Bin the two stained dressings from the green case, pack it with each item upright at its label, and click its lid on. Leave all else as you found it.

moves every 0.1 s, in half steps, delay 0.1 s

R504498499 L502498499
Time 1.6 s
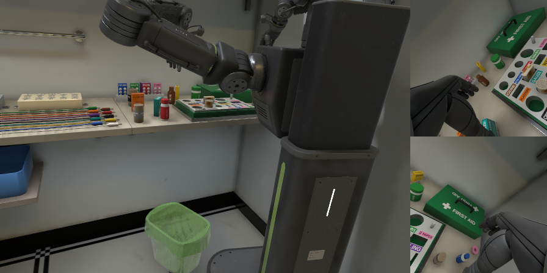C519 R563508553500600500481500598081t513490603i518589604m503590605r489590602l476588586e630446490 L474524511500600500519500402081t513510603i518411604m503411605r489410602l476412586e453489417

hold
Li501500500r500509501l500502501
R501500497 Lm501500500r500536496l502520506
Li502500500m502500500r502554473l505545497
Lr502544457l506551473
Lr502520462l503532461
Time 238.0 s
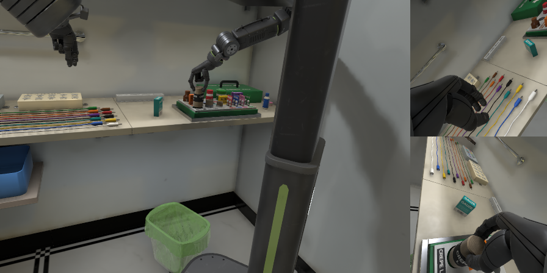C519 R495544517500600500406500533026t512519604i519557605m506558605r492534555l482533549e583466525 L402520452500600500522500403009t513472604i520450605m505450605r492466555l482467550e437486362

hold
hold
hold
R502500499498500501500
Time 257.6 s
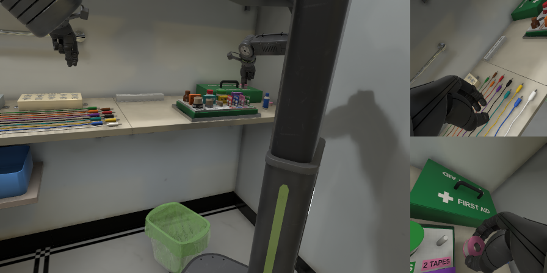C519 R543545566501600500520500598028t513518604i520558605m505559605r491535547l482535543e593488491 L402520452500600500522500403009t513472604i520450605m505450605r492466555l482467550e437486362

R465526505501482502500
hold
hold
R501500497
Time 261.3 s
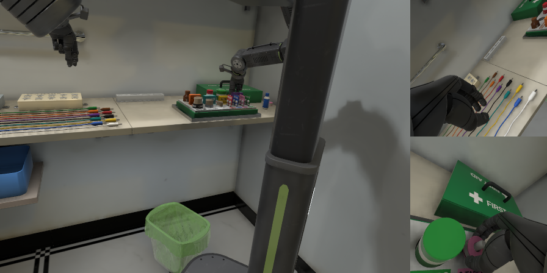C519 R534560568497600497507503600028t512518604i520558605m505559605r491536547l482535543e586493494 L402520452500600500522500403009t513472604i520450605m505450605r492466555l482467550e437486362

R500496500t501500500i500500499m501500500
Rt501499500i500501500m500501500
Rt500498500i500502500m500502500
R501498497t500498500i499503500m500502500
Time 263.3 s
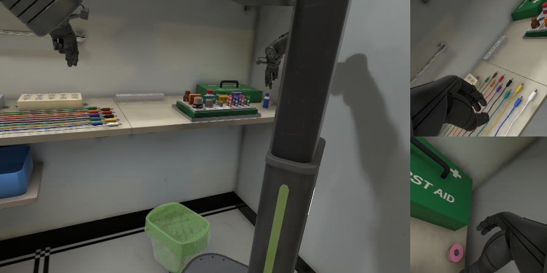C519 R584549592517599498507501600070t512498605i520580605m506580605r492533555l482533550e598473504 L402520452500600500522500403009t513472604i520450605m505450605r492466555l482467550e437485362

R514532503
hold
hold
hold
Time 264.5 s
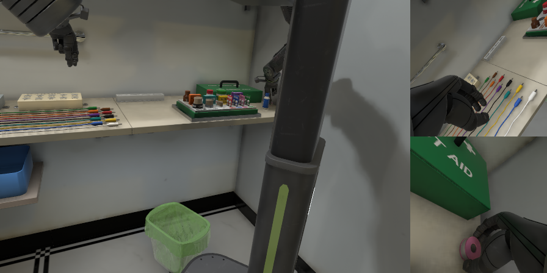C519 R586568594521598499507500600035t513513605i520560605m506561606r492533555l482533550e585483508 L402520452500600500522500403009t513472604i520450605m505450605r492466555l482467550e437485362

Rt500500499m500498499
Rt501503499i500495499m500495499r500501499l500500499
Rt501508498i499493498m499494498r500500497l501500498
Rt501510498
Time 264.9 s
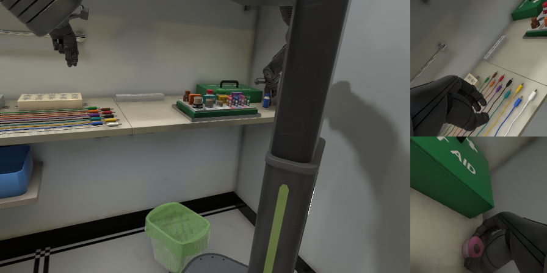C519 R586569594521598499507500600031t513515604i520558605m506558605r492534555l482533549e584485509 L402520452500600500522500403009t513472604i520450605m505450605r492466555l482467550e437485362

Rt501513498i499493499m500494499r500500498l501501498
Rr500500498l501500498
Rr500500498l500500498
Rr500500498l500500498
hold
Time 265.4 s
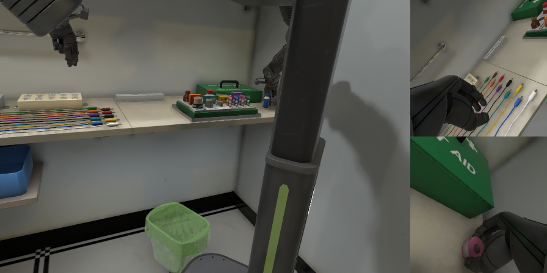C519 R586569594521598499507500600029t513516604i520557606m506557606r492534551l482533546e584485509 L402520452500600500522500403009t513472604i520450605m505450605r492466555l482467550e437485362

Rr500500498l500500498
hold
R499494498
R497472497500498500500r500501498l500501499
R491446493500496500500
R466428479500492500500
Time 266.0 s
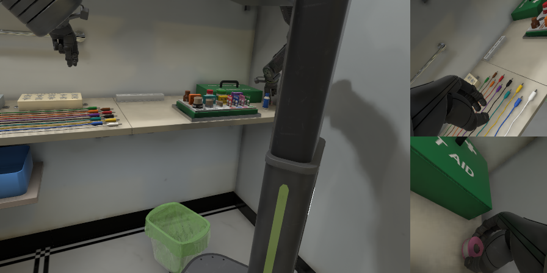C519 R585567594521598499506500600029t513516604i520557606m506557606r492534548l482534544e585484509 L402520452500600500522500403009t513472604i520450605m505450605r492466555l482467550e437485362

R440424465500488500500
R413436452500486500500e542480469
R398452447500486500500t500512498m499494498r500501499l500501499
R391462443500486500500
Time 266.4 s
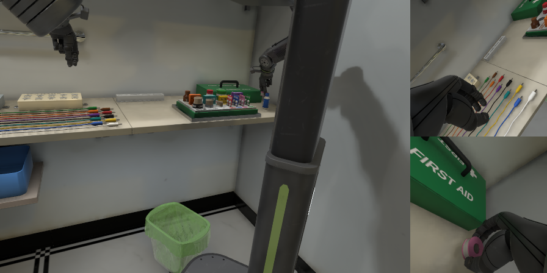C519 R574555588521598501499499600029t513516604i520557606m506557606r492534548l482534543e594479503 L402520452500600500522500403009t513472604i520450605m505450605r492466555l482467550e437485362

R389468444500486500500
R389468444500486500500
R390468442498488501500e490512497
R388470442498488501500e485514506
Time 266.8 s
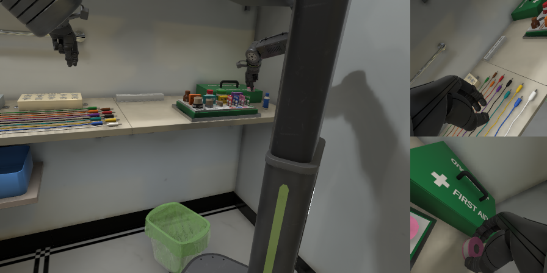C519 R555549578521598503491499600029t512516604i520557606m505557606r492535547l482535542e595481500 L402520452500600500522500403009t513472604i520450605m505450605r492466555l482467550e437486362

R391476443498486501500e480516510
R409498453501486502500
R433520466501488502500
R462524480
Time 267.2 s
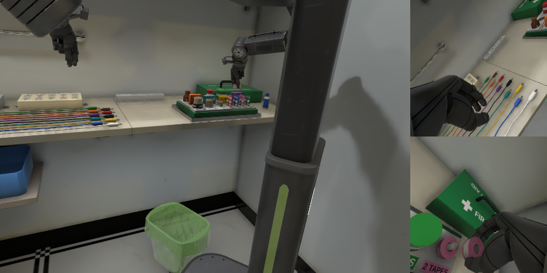C519 R537547569521598504483499599029t512516604i520557606m505557606r492535547l482535542e592484500 L402520452500600500522500403009t513472604i520450605m505450605r492466555l482467550e437486362

hold
hold
hold
hold
hold
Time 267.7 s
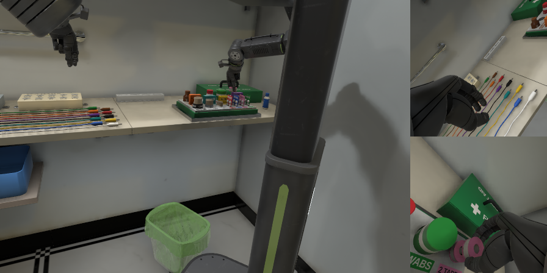C519 R534549568520598505481499598029t512516604i520557606m505557606r492535547l482535542e589486500 L402520452500600500522500403009t513472604i520450605m505450605r492466555l482467550e437486362

R502500499500500504500
R503502501
R502506499500500504500
R502508499
R501510497
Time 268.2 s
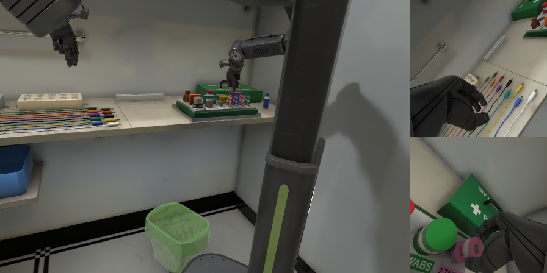C519 R534550568518598504481499598029t512516604i520557606m505557606r492535547l482535542e590486500 L402520452500600500522500403009t513472604i520450605m505450605r492466555l482467550e437486362

R499510498
R499510498
R499510498
R501510497
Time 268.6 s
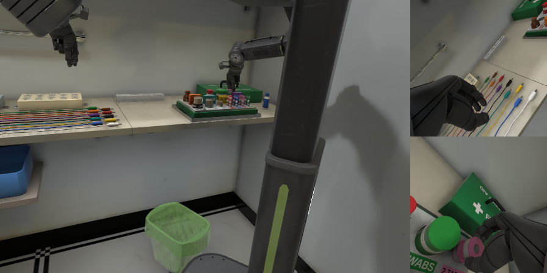C519 R534552568518598504481499598029t512516604i520557606m505557606r492535547l482535542e589487500 L402520452500600500522500403009t513472604i520450605m505450605r492466555l482467550e437486362

R503510497
R501510497
R501510497
R502510499
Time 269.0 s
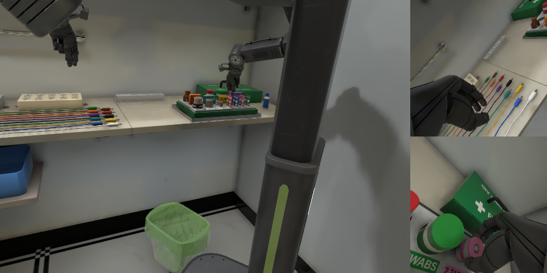C519 R534554568518598504481499598029t512516604i520557606m505557606r492535547l482535542e588488499 L402520452500600500522500403009t513472604i520450605m505450605r492466555l482467550e437486362

R502508499
hold
R501498497
hold
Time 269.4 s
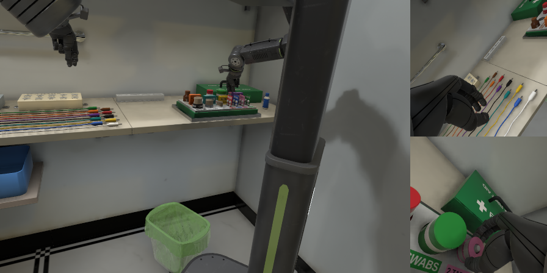C519 R534556568518598504481499598029t512516604i520557606m505557605r492535547l482535542e587489499 L402520452500600500522500403009t513472604i520450605m505450605r492466555l482467550e437486362

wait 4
Rt501510498m500495498r499501500
Rt500504499i500498499m500498499r500501500
Rt500499500i500501500m500501500r500499500
Rt500499500r500499500
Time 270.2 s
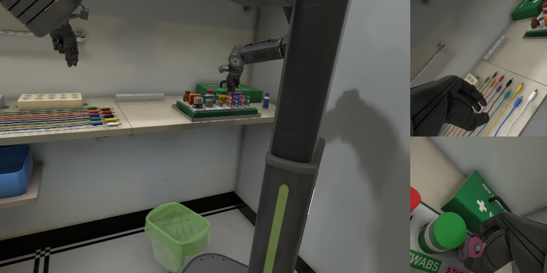C519 R534555568518598504481499598030t512515604i520557605m505557605r492536547l482535542e588489499 L402520452500600500522500403009t513472604i520450605m505450605r492466555l482467550e437486362

Rt500499500i500502500m500502500
Rt500498500i500503500m500503500
Rt500496500i500505500m500505500
Rt500494500i500510500m500509500r500499503l500499501
Rt501497500i500508500l500498504
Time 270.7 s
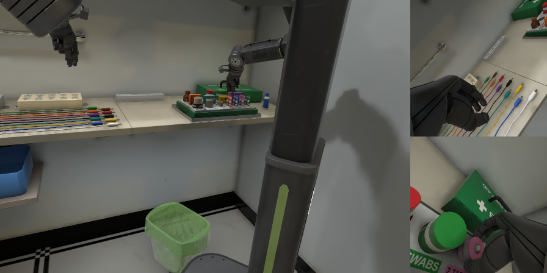C519 R534555568518598504481499598039t512511604i520562606m505562605r492535547l482535542e588489499 L402520452500600500522500403009t513472604i520450605m505450605r492466555l482467550e437486362

Rr500499506l500499503
Rt501501500l501499505
hold
Rr500500502l501499503
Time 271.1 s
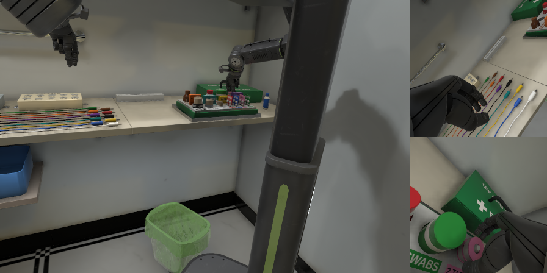C519 R534555568518598504481499598047t513509604i520569606m505568605r492534553l482533547e588489499 L402520452500600500522500403009t513472604i520450605m505450605r492466555l482467550e437486362

Rr500500502
R501496497l500500501
R501476497l500500501
R506448498501502502500
R537438503500510506500
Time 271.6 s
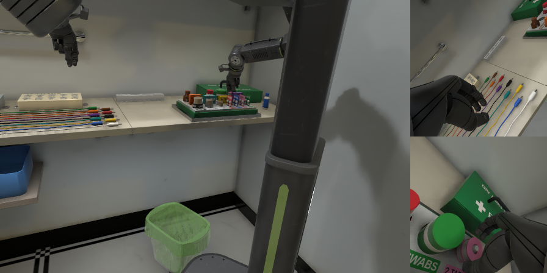C519 R534553568518598504481499598046t513510604i520569606m505568605r492534555l482533550e588488499 L402520452500600500522500403009t513472604i520450605m505450605r492466555l482467550e437486362

R579448506498516511500
R612468508499520515500
R630482510499520515500
R635490510499520513500
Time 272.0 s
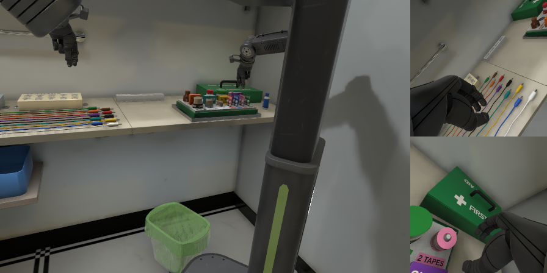C519 R547545569511599502491499600046t513510604i520569606m505568605r492534555l482533550e596483495 L402520452500600500522500403009t513472604i520450605m505450605r492466555l482467550e437486362

R635492510499520513500e537474452
R626492511501520513500e520494447
R615494509500518511500e508510448
R581496503501512508500e499514464
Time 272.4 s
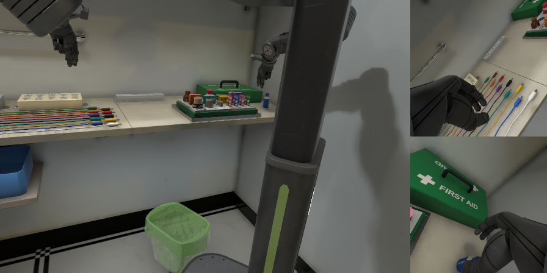C519 R570544572502600500503500600046t513510604i520569606m505568605r492534555l482533550e603478486 L402520452500600500522500403009t513472604i520450605m505450605r492466555l482467550e437486362

R542498499e499510481
Re499504492
R502498499
hold
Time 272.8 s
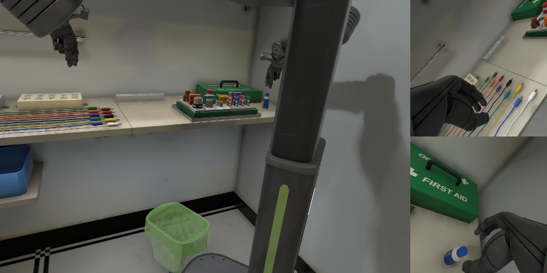C519 R578544572500600500507500600046t513510604i520569606m505568605r492534555l482533550e603480481 L402520452500600500522500403009t513472604i520450605m505450605r492466555l482467550e437486362

Rt500502500i500498500m500498500
R499516498t500505500i500495500m500495500
R497536499499500498500t500505500
R497552499t500505500i500495500m500495500
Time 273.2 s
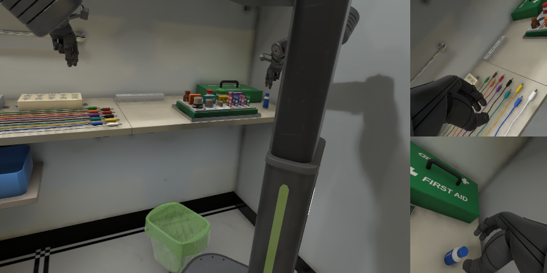C519 R578545573500600500507500600041t513512604i520566606m505565605r492534555l482533550e603480482 L402520452500600500522500403009t513472604i520450605m505450605r492466555l482467550e437486362

R497554499t500504500i500495500m500495500
R499540498t500504500i500494500m500495500
Rt500504500i500494500m500495500
Rt500504500i500494500m500495500
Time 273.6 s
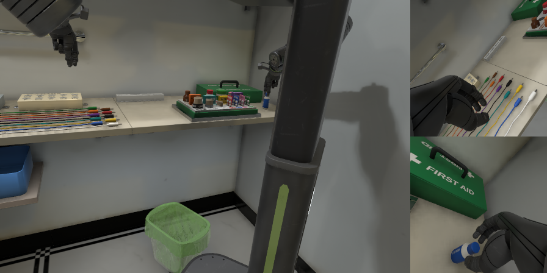C519 R577554573501600500507500600030t513517604i520559606m505559605r492534555l482533550e600484483 L402520452500600500522500403009t513472604i520450605m505450605r492466555l482467550e437486362

Rt500504500i500494500m500495500
Rt500504500i500494500m500495500
Rt499504500i500494500m500495500
Rt499504500i500494500m500495500
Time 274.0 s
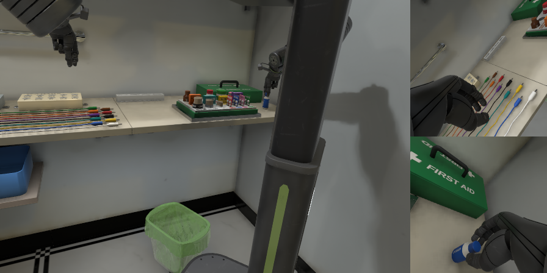C519 R577554573501600500507500600018t513522605i520552606m505553606r492534555l482533550e599484483 L402520452500600500522500403009t513472604i520450605m505450605r492466555l482467550e437486362

Rt500504500m500495500
Rt500501500m500499500
Rt501506498i499497498m500498498
Rt501511497i499495498m500497498r500500498l500500498
Rt502513496i499494497m500495497l501500498
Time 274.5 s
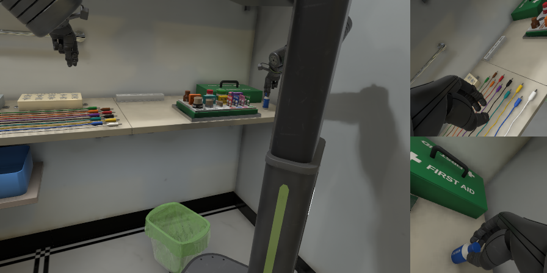C519 R577554573501600500507500600013t512523605i520549606m505550605r492534555l482533550e599484483 L402520452500600500522500403009t513472604i520450605m505450605r492466555l482467550e437486362

R501474497501498504500r500500497
R499444498504496505500i499493498m500495498l501500498
R489412494507490508500t501511497r500500498e531464482
R472392487509484512500i498492498r500500498l500500498e521482466
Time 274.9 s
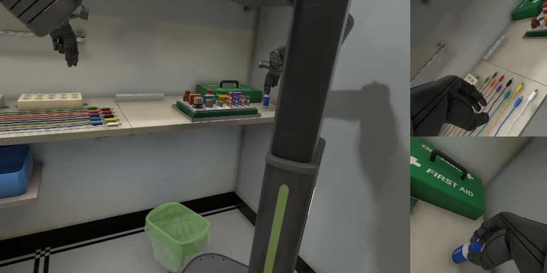C519 R577550573499600501506499600011t513525604i520549605m505549605r492533552l483533548e601483482 L402520452500600500522500403009t513472604i520450605m505450605r492466555l482467550e437486362

R443398479508480510500e503506463
R414418471507478508500r500500498l500500498e491520471
R390448465506480504500e482526486
R377472464503482503500
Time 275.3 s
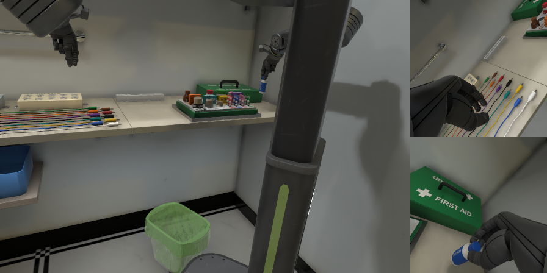C519 R568533570494600505495494600011t513525604i520548606m505549605r492533550l483533545e603482476 L403520452500600500522500403009t513472604i520450605m505450605r492466555l482467550e437486362

R372486461503482501500r500501498l500501499
R372490461500482500500
R372490461500482500500
R372488461500484500500e464528535
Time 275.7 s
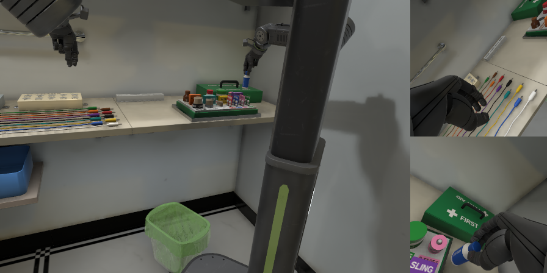C519 R546530564493600506484493598011t513525604i520548606m505549605r492534548l482533544e598488477 L402520452500600500522500403009t513472604i520450605m505450605r492466555l482467550e437486362

R372490461503484501500e463526542
R374490461502484499500
R374492461500482500500
R374496461500482500500
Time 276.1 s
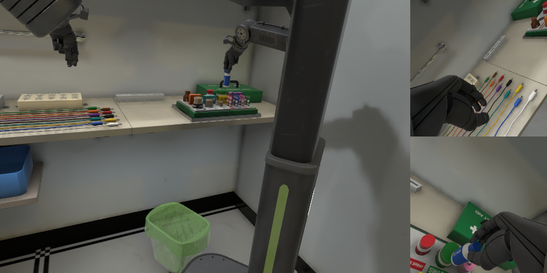C519 R523528557493600507474492596011t513525604i520548606m505549605r492534548l482534544e590493483 L402520452500600500522500403009t513472604i520450605m505450605r492466555l482467550e437486362

R379518463497480497500
R391544467495478491500
R420568477491480488500r499501499l500501499
R454578486491484488500
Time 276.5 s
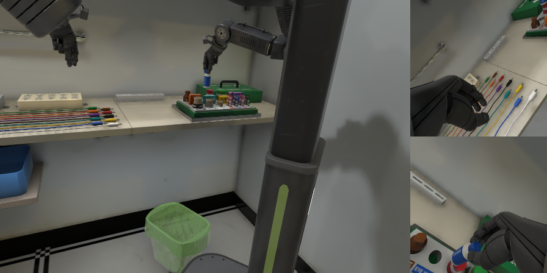C519 R501531550495600505463494593011t513525604i520548606m505549605r492534548l482534544e578499491 L402520452500600500522500403009t513472604i520450605m505450605r492466555l482467550e437486362

R482562492493490492500
hold
hold
hold
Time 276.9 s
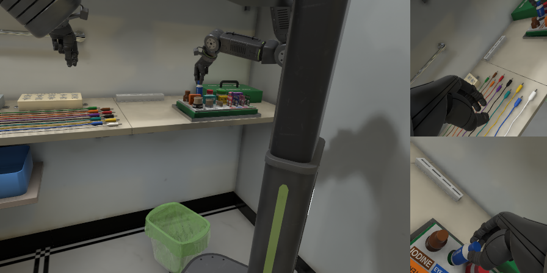C519 R495542548501600500456500590011t513525604i520548606m505549605r491535547l482535543e573502493 L402520452500600500522500403009t513472604i520450605m505450605r492466555l482467550e437486362

R502500499
hold
R502502499500500504500
R502502499500500511500
R502502499500500511500
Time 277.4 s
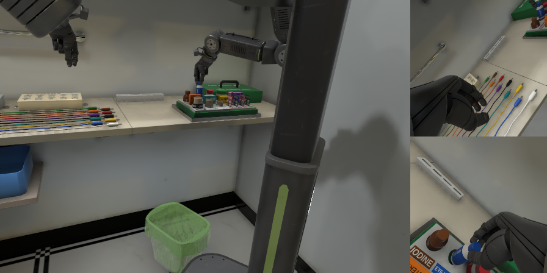C519 R495542548500600500456500590011t513525604i520548606m505549605r491535547l482535543e573502493 L402520452500600500522500403009t513472604i520450605m505450605r492466555l482467550e437486362

hold
R502504499
R502508499
R502510499
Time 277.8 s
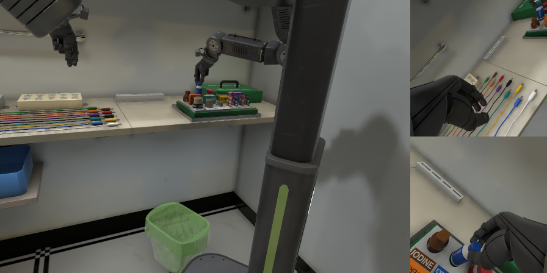C519 R495543549495600500456498590011t513525604i520548606m505549605r491535547l482535543e574501491 L402520452500600500522500403009t513472604i520450605m505450605r492466555l482467550e437486362

R502510499
R501512497
R501512497
R501512497
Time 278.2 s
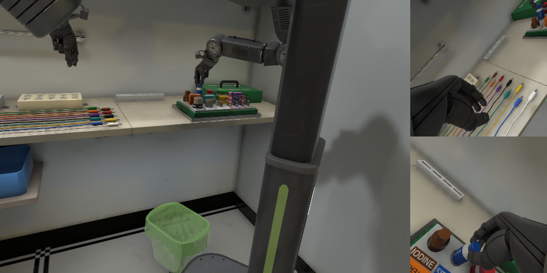C519 R495545549495600500456498590011t513525604i520548606m505549605r491535547l482535543e574502491 L402520452500600500522500403009t513472604i520450605m505450605r492466555l482467550e437486362

R502512499
R502512499
R502512499
R501510497i498492497m500496499r500501500
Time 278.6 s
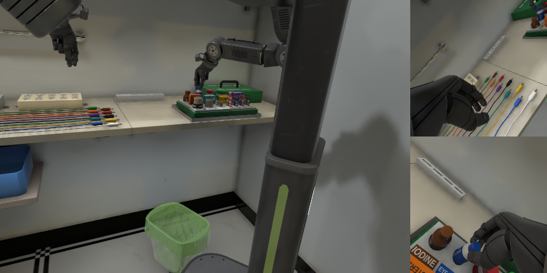C519 R495548549495600500456498590011t513525604i520548606m505549605r491535547l482535543e573502490 L402520452500600500522500403009t513472604i520450605m505450605r492466555l482467550e437486362

R499510498
R499512498
R501512497
R502512499
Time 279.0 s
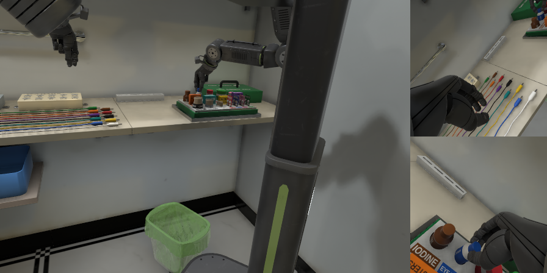C519 R495550549495600500456498590011t512525604i519548606m505549605r491536547l482535543e573503490 L402520452500600500522500403009t513472604i520450605m505450605r492466555l482467550e437486362

R502512499
R502512499
R501512497
Re499498503
